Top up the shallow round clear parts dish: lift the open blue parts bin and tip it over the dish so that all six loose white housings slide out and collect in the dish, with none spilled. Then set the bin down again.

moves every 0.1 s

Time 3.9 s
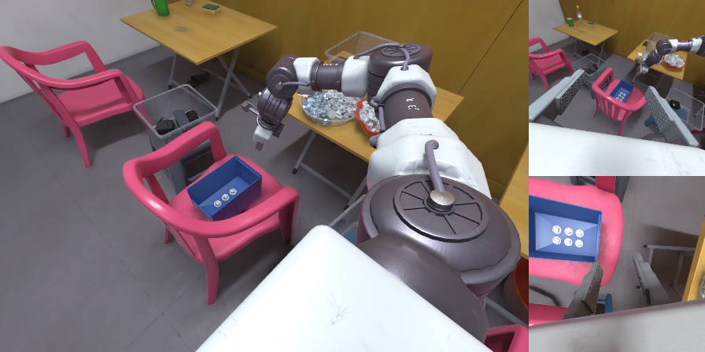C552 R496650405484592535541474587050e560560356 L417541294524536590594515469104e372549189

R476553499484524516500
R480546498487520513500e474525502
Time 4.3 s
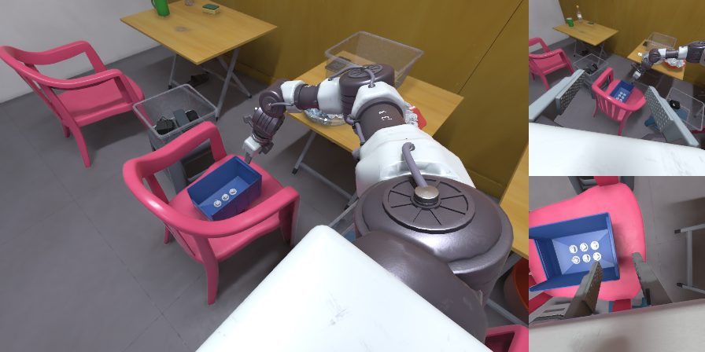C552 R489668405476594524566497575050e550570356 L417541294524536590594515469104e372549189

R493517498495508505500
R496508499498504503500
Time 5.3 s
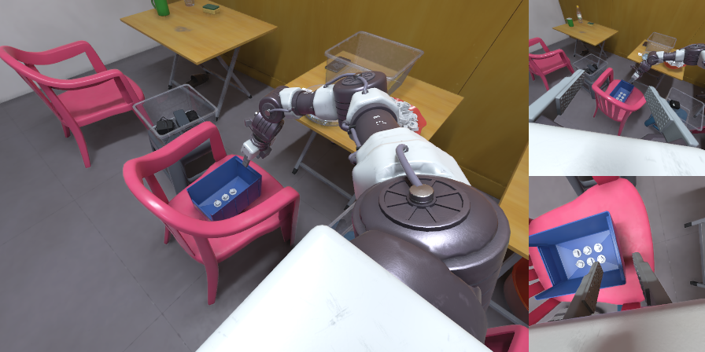C552 R487672405474594522570502571050e548573356 L417541294524536590594515469104e372549189

hold
hold
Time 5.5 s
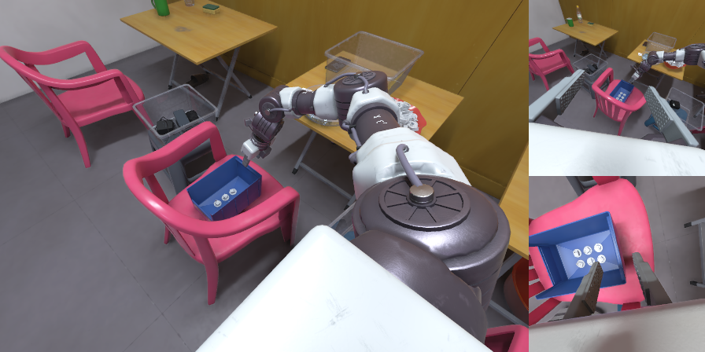C552 R487671405474594522570502571050e549573356 L417541294524536590594515469104e372549189

hold
R499504500
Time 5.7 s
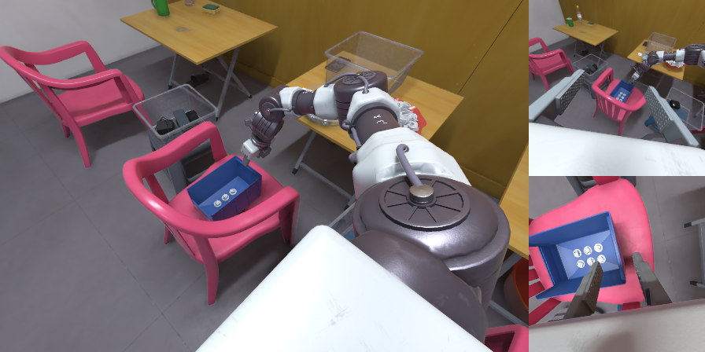C552 R487671405474594522570502571050e549573356 L417541294524536590594515469104e372549189

R498509502
R496519504
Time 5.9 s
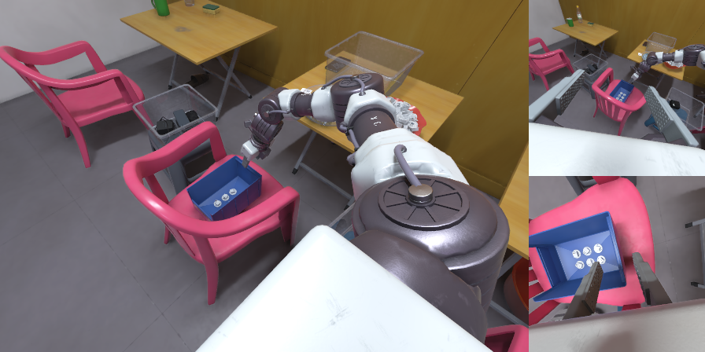C552 R487673405474594522570502572050e547574356 L417541294524536590594515469104e372549189

R494526506
R492531506
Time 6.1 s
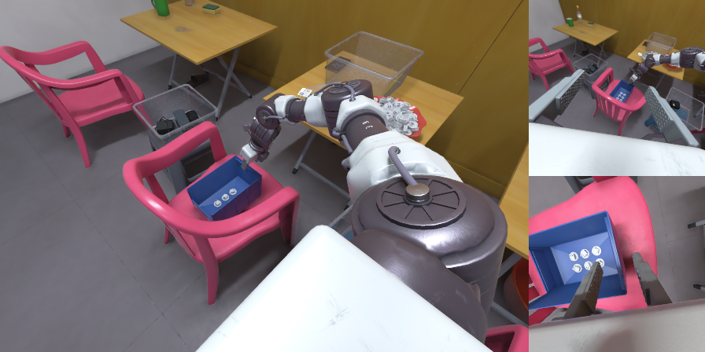C552 R485680407474594522570502572050e543577355 L417541294524536590594515469104e372549189

R492530506500500500486
R493525506
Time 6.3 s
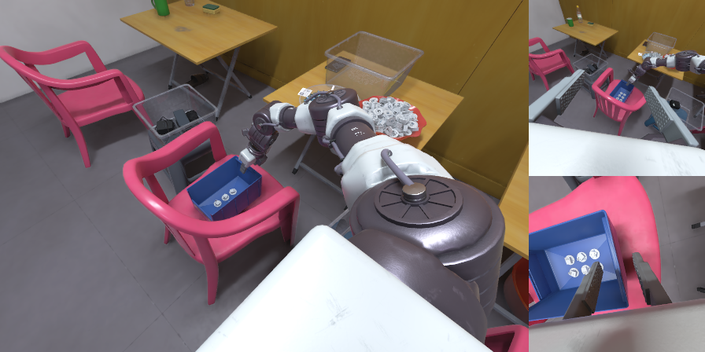C552 R484684408474594522570502572050e538582354 L417541294524536590594515469104e372549189

R494520505500500500474
R496514503
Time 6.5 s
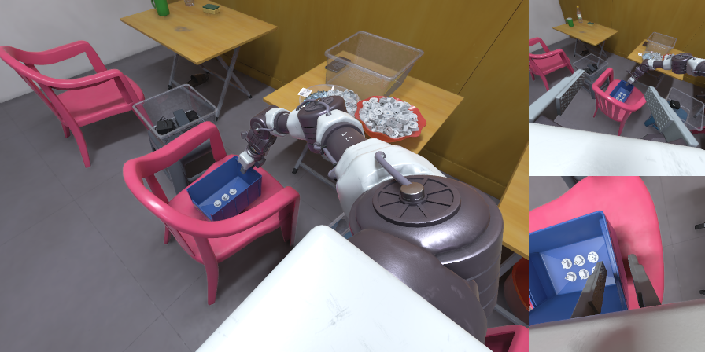C552 R483689409474594522570503572036e533585353 L417541294524536590594515469104e372549189

R498509501
hold
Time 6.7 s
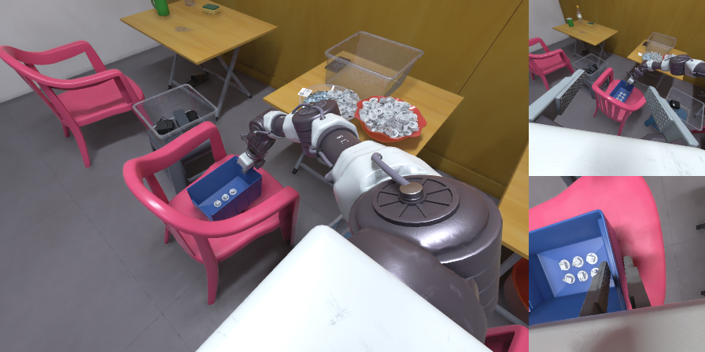C552 R482691409474594521570503572024e530587352 L417541294524536590594515469104e372549189

R500500500
hold
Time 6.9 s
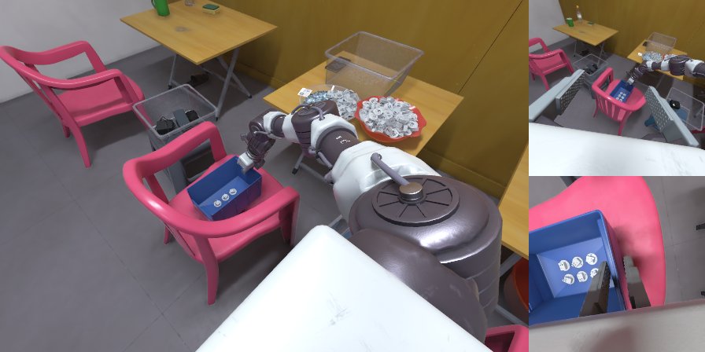C552 R482692409474594522570503572024e529587352 L417541294524536590594515469104e372549189

R500499499500500500476
hold
